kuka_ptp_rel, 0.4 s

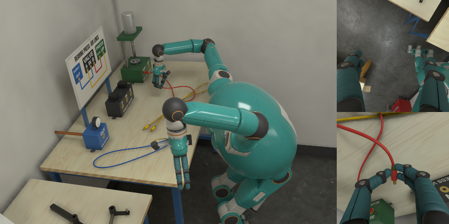R joints -41 94 80 110 99 -95 -26, 366 -511 918, 5 -6 -100, 73 69 -1, 7, tips 0 -11 145, 12 11 146, -12 15 146. L joints 47 142 -9 69 -46 115 -99, 346 516 1185, 0 0 -100, 0 -100 0, 126, tips 0 75 145, 12 -74 147, -12 -74 147. Torso joints 349. Base. Camera 386 1360 1989, -2 -83 -56, -99 9 -10

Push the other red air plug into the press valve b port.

R: PTP_REL {A1 0.53, A2 12.87, A3 -7.52, A4 -14.26, A5 2.56, A6 8.83, A7 -25.19}
R: GRIP(0.0)
L: PTP_REL {A1 0.09, A2 0.01, A3 -0.04, A4 0.05, A5 0.00, A6 0.01, A7 0.03}
